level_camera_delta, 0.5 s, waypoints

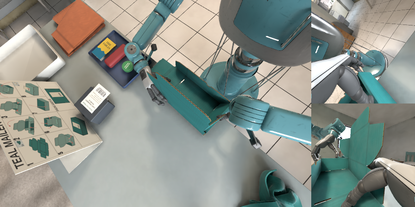R -54 633 251, 67 64 -37, -11 -41 -91, 96, tips 27 -18 119, 21 96 126, 4 106 125. L 182 593 145, -32 95 2, -75 -24 -62, 79, tips 7 1 120, 23 -99 125, 4 -86 126. Base. Camera 1463, -15 94 30, 99 15 0

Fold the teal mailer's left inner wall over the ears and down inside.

R502509501496499501500t484503500i501498500m500500500 L500508503502502497474t496490499i498534500m501502499 B500500500
